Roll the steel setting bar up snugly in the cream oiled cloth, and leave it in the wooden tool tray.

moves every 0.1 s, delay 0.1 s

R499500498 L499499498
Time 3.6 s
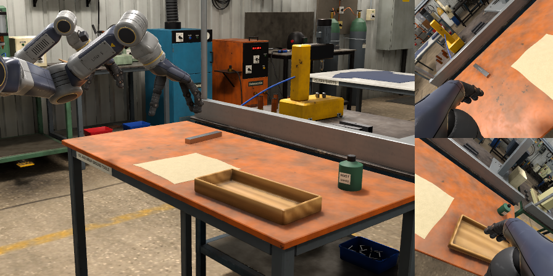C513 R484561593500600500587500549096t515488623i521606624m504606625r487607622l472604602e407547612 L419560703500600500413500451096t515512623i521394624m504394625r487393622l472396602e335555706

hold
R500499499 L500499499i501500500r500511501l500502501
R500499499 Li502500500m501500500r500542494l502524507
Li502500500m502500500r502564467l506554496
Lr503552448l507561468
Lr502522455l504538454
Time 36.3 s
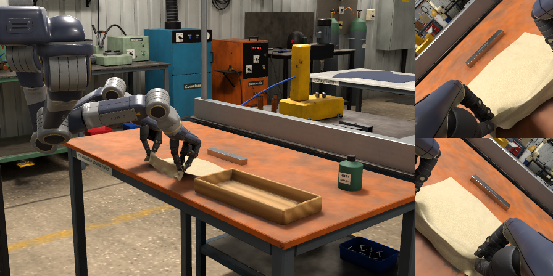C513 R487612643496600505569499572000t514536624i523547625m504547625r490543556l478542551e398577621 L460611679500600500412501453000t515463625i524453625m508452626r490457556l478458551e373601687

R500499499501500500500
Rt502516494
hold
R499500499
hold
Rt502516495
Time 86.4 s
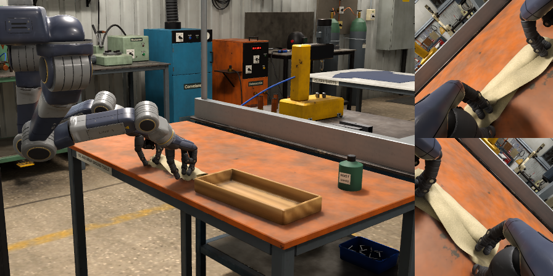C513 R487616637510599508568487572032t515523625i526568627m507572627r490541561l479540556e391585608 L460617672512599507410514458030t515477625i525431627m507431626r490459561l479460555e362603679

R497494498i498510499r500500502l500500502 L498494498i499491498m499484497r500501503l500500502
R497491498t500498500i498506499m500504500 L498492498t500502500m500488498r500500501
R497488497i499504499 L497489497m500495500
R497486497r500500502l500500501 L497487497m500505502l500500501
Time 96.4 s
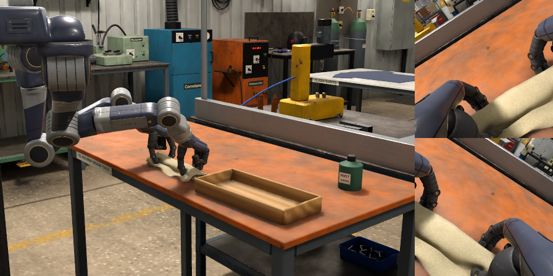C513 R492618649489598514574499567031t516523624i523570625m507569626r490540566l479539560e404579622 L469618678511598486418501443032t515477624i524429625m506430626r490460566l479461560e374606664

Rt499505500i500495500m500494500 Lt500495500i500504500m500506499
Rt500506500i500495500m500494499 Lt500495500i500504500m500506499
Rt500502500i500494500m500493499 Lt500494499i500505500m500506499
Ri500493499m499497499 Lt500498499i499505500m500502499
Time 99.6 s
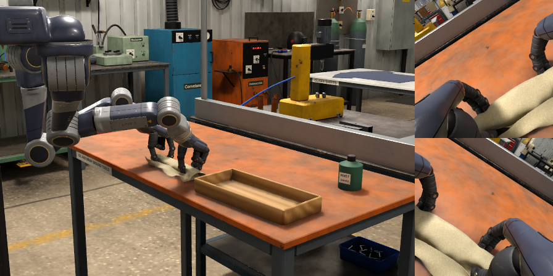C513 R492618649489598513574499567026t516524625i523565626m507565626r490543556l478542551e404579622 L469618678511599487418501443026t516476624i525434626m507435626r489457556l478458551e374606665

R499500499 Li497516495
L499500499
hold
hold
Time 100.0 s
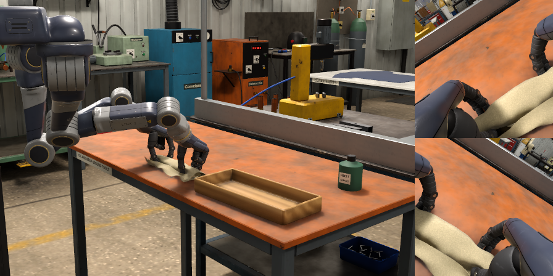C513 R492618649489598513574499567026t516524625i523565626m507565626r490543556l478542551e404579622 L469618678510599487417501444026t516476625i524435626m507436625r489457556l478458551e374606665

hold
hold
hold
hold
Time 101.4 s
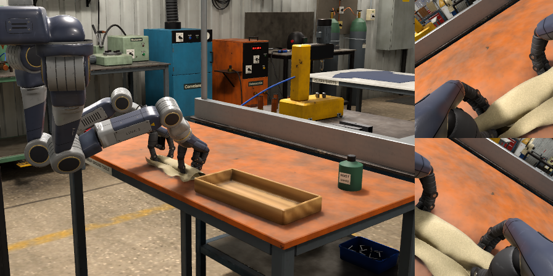C513 R492618649489598513574499567026t516524625i523565626m507565626r490543556l478542551e409593607 L469618678510599486417501444026t516476625i524435626m507436625r489457556l478458551e374606665

Re516516473
Re516513475
Re515511477
Re515509479
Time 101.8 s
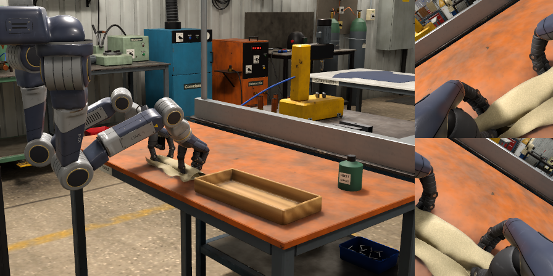C513 R492618649489598513574499567026t516524625i523565626m507565626r490543556l478542551e416601595 L469618678510599487417501444026t516476625i524435626m507436625r489457556l478458551e374606665

Re514507482
Re512505484
Re510503487
R499500500
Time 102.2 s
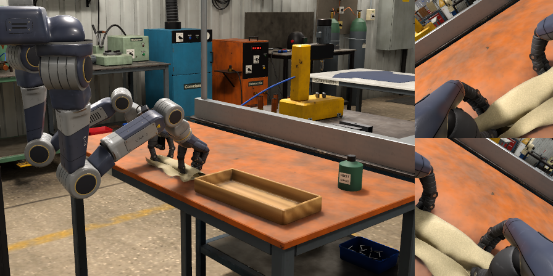C513 R492618649489598513574499567026t516524625i523565626m507565626r490543556l478542551e422604587 L469618678510599487417501444026t516476625i524435626m507436625r489457556l478458551e374606665

hold
hold
R500496500t502532489i499486495m499485493 L500496500t502470490i498517494m499514494
R501491501t503537486i498483494m499482492 L501491501t502464487i497520493m498516493
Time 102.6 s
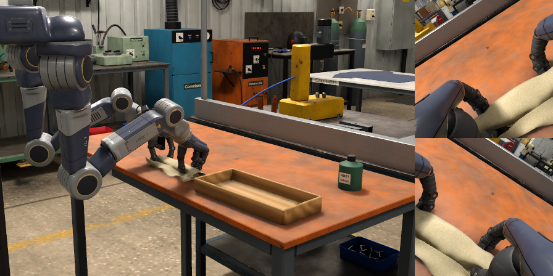C513 R492618649489598513574499567026t516524625i523565626m507565626r490543556l478542551e423604585 L469618678510599487418501443026t516476625i524435626m507436625r489457556l478458551e374606664

R504481503t503538485 L504481503m498517493
R506472505i498482494 L506472504t503463486i497521493
R508466507m498481491 L507466506t503463486m500517493
R509464507t503538485m498480490 L508465507t503462485i498520492
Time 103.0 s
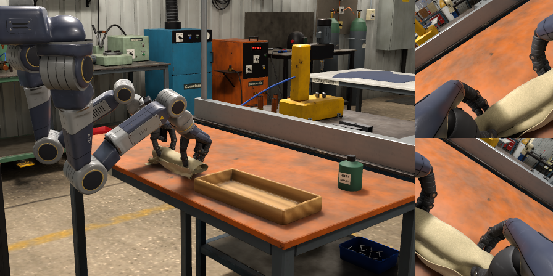C513 R495608651489598513574499567025t516525625i524565626m507566627r490543556l478542551e427601595 L472607680511599487418501443024t516476625i523437626m506437625r489457556l478458551e382604672

R509464507i497481493 L510464506i498521492m500517492
R510464506 L510464506
R511467503 L511466502t503461485
R513471497 L513471496
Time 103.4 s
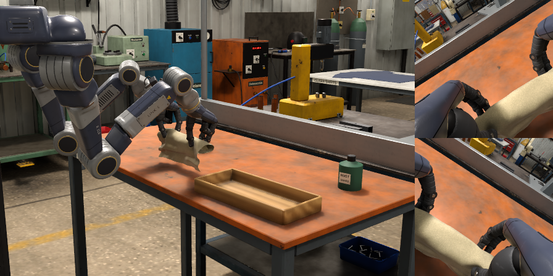C513 R499595654489598514574499567025t515525625i524565626m505565627r490543556l478542551e432596604 L476595683511599487418502443023t517476625i524437626m507439625r489457556l478458551e392600679

R517477489 L517478489m498516493
R521484482501499500500 L520483481500500500500
R524491474 L524489472
R527496467500499499500e521492501 L526495467i496521492
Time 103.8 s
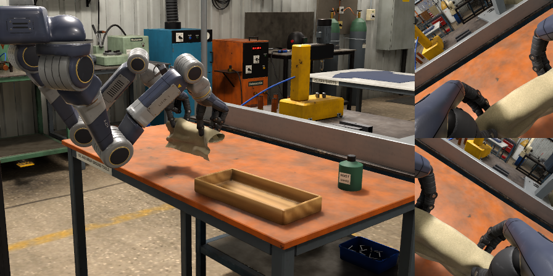C513 R508587649488598514574499567025t515525625i524565626m505565627r490543556l478542551e440590610 L485586677511599487418501443023t517476625i524437626m506439625r489457556l478458551e404594683

R528498465 L527498464500500500500
R528498465500499499500 L527498465500499499500m499516492
R528498465 L527498465
R528497465500499500500 L526498465499499500500
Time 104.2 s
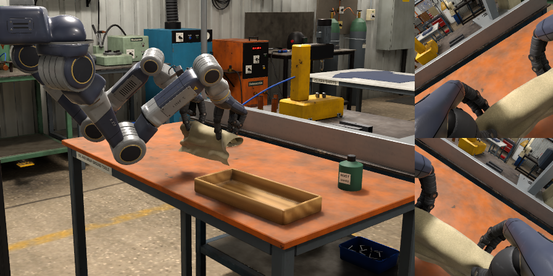C513 R520587633489598513573499568025t516525625i524565626m505565627r490543556l478542551e450587609 L497586661511599487418502442023t516476625i522437626m505439625r489457556l478458551e415588679

R528497465500499500500 L526498465
R529498466 L527498466
R528498466500499499500 L527498466500499499500
R527498466e526487489 L526497466
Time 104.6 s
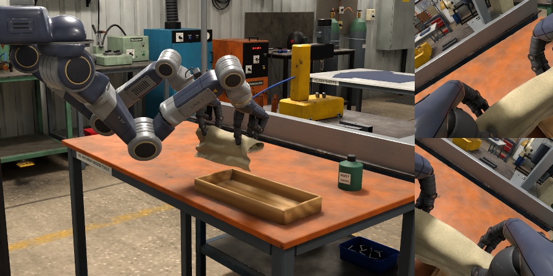C513 R534587618488598513572500569025t515525625i524565626m505565627r490543556l478542551e462583605 L510586646511599487419501441023t516476625i522437626m504439625r489457556l478458551e426581672

R527498466e526486488 L526497466
R527497467e526485484 L526497467500499500500
R528497467500499499500e526484481 L526497467
R528498466e525483479 L526497467
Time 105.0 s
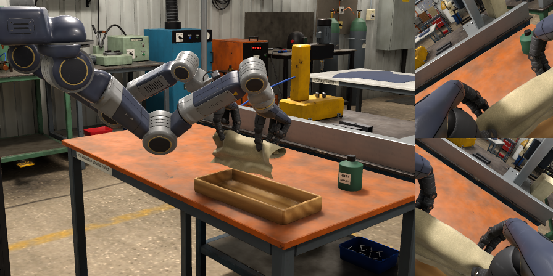C513 R547587603488598513571499570025t515525625i524565626m505565627r490543556l478542551e474577599 L523586630511599488420501440023t516476625i522437626m504439625r489457556l478458551e435572661

R527498466 L526498467
R525497469500500498500 L524497469499499499500i498522492
R514497481 L514497482
L503497496
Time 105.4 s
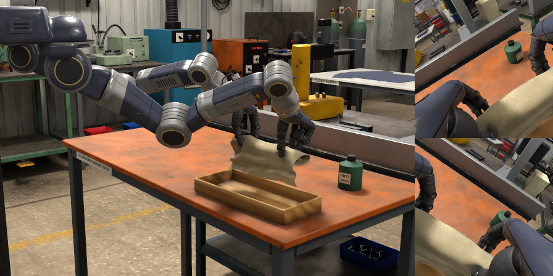C513 R559587588488598514571499571025t515525625i524565626m505565627r490543556l478542551e484570589 L534586615511599487420501439023t516476625i522437626m504439625r489457556l478458551e441558647

Lm501516492
R497497503 Lt503460484
hold
hold
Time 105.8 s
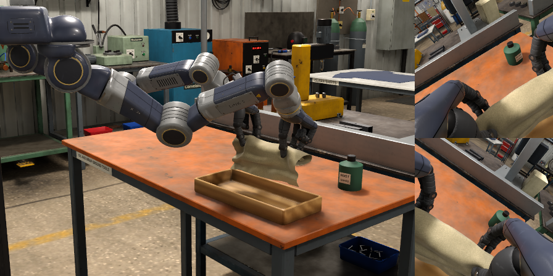C513 R559587589489598513571498571025t515525625i524565626m505565627r490543556l478542551e485569588 L535586616512598487421501439023t516476625i523437627m505439625r489457556l478458551e441557646

R498497499500500500500 Lm500517492
hold
R497497502
hold
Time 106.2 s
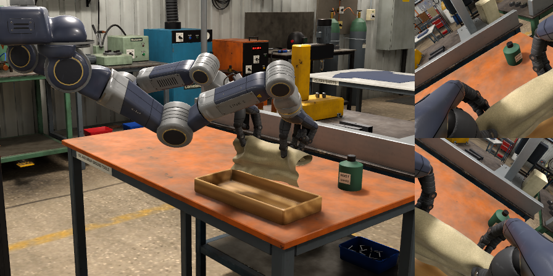C513 R559587588488598513571499571025t515525625i524565626m505565627r490543556l478542551e485569588 L535586615512598487421501439023t517476625i523437626m508439625r489457556l478458551e441557646

hold
hold
hold
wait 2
R498511501 L498511500
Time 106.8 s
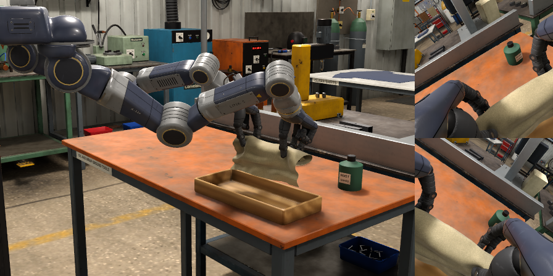C513 R559587588489598513571499571025t515525625i524565626m505565627r490543556l478542551e485569588 L535586616512598487421501439023t517476625i523437626m508439625r489457556l478458551e441557646

R498525501 L498525500
R497530500 L497530499
R495527498 L495526497
R490522494 L490521493
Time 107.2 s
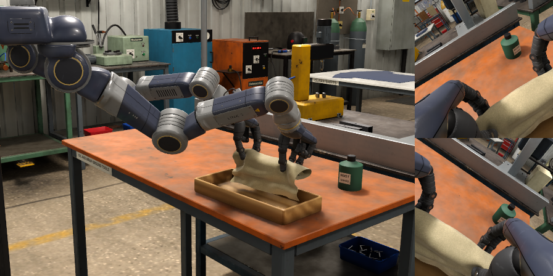C513 R559598588488598513571499571025t515525625i524565626m505565627r490543556l478542551e482573587 L535597615511599487421501439023t517476625i523437626m508440625r489457556l478458551e440561646

R486517491 L486516490
R484513489 L484514488
R484512489 L484514487
R485513489 L484514488
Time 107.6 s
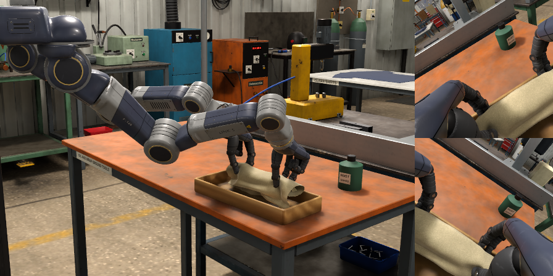C513 R553607583489598513571498571025t515525625i524565626m505565626r490543556l478542551e476581586 L529607610512598487421501439023t517476625i523437627m508439625r489457556l478458551e436568645

R486514489 L485513489
R486513490e494507499 L487513490
R488512491 L488512491
R491510495 L490510493e498503500
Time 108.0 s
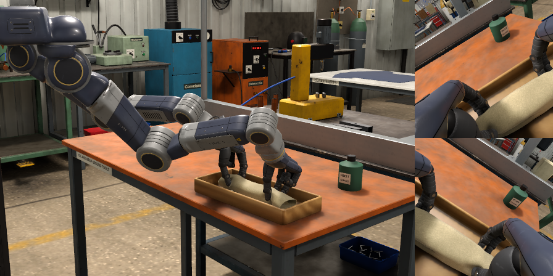C513 R548613579489598513571498571025t515525625i524565626m505565626r490543556l478542551e473584585 L524613606512598487421501439023t517476625i523437627m508439625r489457556l478458551e433572644

R494507497 L494507496
R496503499 L496505499
hold
hold
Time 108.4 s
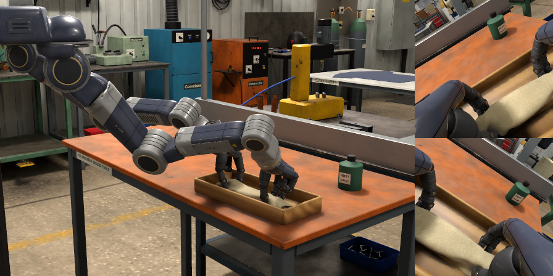C513 R546616577489599513571498571025t515525625i524565626m505565626r490543556l478542551e471586585 L522614605512598487421502439023t517476625i523437627m508439625r489457556l478458551e433573644

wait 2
R498502501500499501500t504537486m500481491 L497506500t502462486i498521492
Rt503527492i499490497m501489495r500499502l500499501 Lt500472491i499513495m498508495r500501502l500501501
Rt501505498i500505499m501504498r500499504l501499503 Lt498494498i500495499m500492499r500501504l501502505
Rt500490499i500514500m501513499r500497507l501498507 Lt498510499i500485499m500481500r501504507
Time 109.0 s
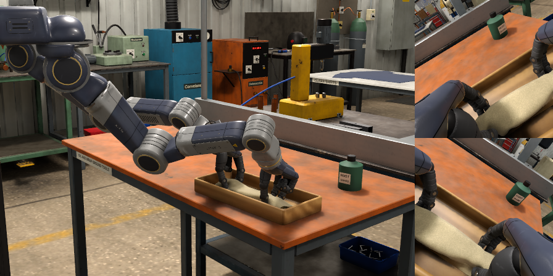C513 R546616577489598513570499571025t515524625i523565626m505565626r490543556l478542551e472586584 L522614605512598487421502439023t517476625i524437627m508439625r490457556l478458551e433573644

Rt500486500i500516500m500516500r500498508l500499505 Lt498514500m500481501r500502507
Rt500484500i500513500m500514500l500499503 Lt499516500i500485499m499485501r500501505l500500502
Rt500493500i500505500m500506500r500500502l500500502 Lt500507500i500493500m499495500r500499503l500500502
Rt500499500r500500501 Lt500501500i500497500r500500502
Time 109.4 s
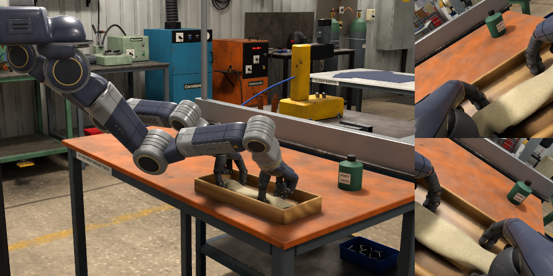C513 R546617577488598513570499571053t515513625i524581625m506581625r490540565l478540557e472586584 L522616604512598487420501439052t515487625i524421626m507419625r490460564l478460556e432573644

Ri500499500m500499500l500500502 Ll500500502
Ri500499500
Rt500501500
hold
Ll501501501
hold
R498497501 L499497500
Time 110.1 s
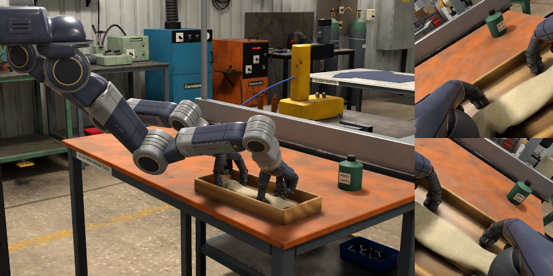C513 R546617577488598513570499571054t515512624i524581625m506582625r490540566l478539559e472586584 L522616605512598487421501439055t515488625i524418626m507418625r490460566l478461559e432573644

R499487501 L499486500
R499475500 L498475500
R498470500 L498470501
R498470500 L498469501
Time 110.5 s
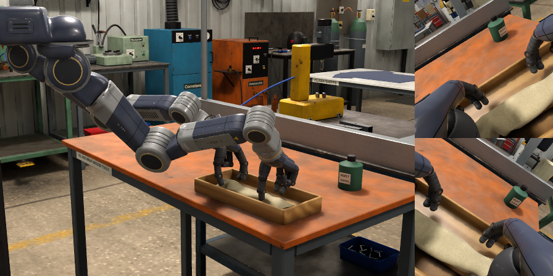C513 R546609577488598513570499571054t515512624i524581625m506582625r490540566l478539559e473585585 L522609604512598487421501439055t515488625i524418626m507418625r490460566l479461560e433572645

R499469498 L496468502
R499468496 L492467504
R499464493 L487464506
R499463491 L484464508
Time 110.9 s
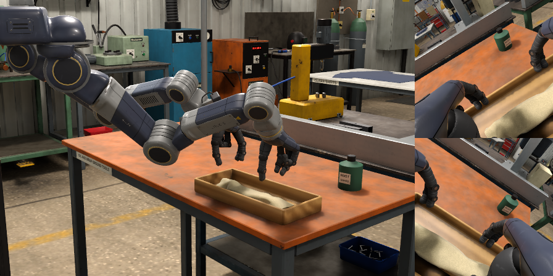C513 R546596576488598513570499571054t515512624i524581625m506582625r490540566l478539559e478580585 L520595606512598487421501439055t515488625i524418626m507418625r490460566l479461560e435569645

R499471492 L486472507
R499480495 L490481505
R500484496e508489500 L492485504
R500484495e507491496 L492485504
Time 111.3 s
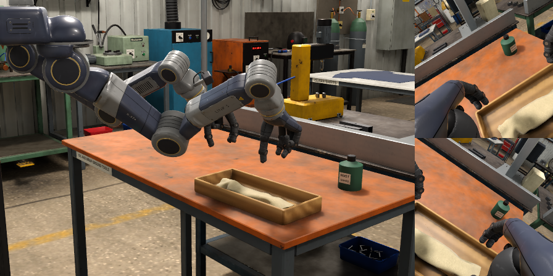C513 R546584573488598513570499571054t515512624i524581625m506582625r490540566l478539559e483574583 L515583608512598487421501439055t515488625i524418626m507418625r490460566l479461560e436569648

R500483495500500499500e502504474 L492485504
R498488497e498511467 L494489502
Re498507482
L498499501
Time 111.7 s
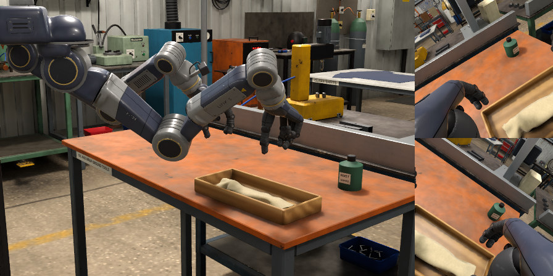C513 R547579571489599513570499571054t515512624i524581625m506582625r490540566l478539559e484574574 L513578609512598487421501439055t515488625i524418626m507418625r490460566l479461560e437567648

hold
R499499502500500501500
hold
hold
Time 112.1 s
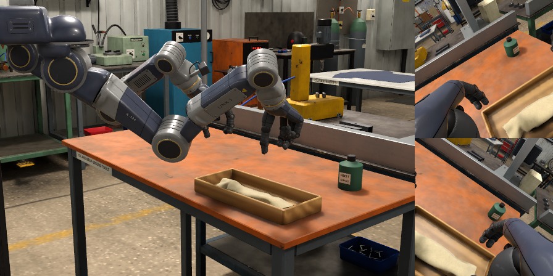C513 R547579571488598513570499571054t515512624i524581625m506582625r490540566l478539559e484575574 L513578610512598487421501439055t515488625i524418626m507418625r490460566l479461560e437568649

L498499500
L497499501
hold
hold
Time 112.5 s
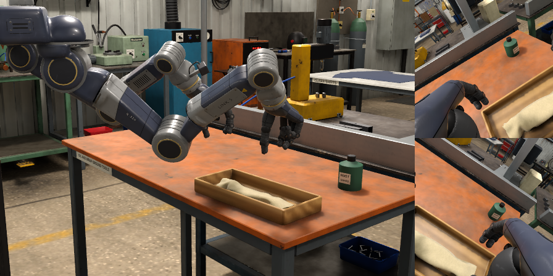C513 R547579571488598513570499571054t515512624i524581625m506582625r490540566l478539559e484575573 L512578610512598487421501439055t515488625i524418626m507418625r490460566l479461560e437568649

hold
R498499500 L499499500
hold
hold
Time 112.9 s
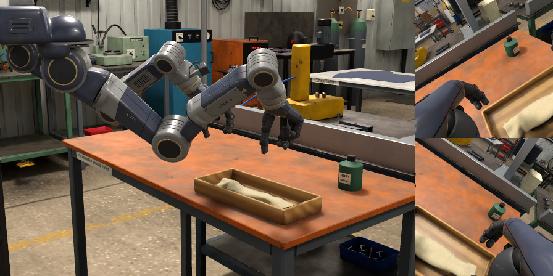C513 R547579571488598513570499571054t515512624i524581625m506582625r490540566l478539559e484575573 L512578610512598487421501439055t515488625i524418626m507418625r490460566l479461560e437568649

hold
hold
hold
hold
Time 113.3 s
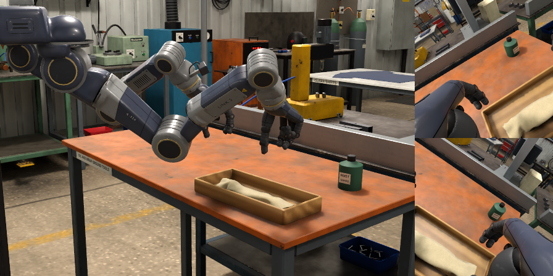C513 R547579571488598513570499571054t515512624i524581625m506582625r490540566l478539559e484575573 L512578610512598487421501439055t515488625i524418626m507418625r490460566l479461560e437568649

done
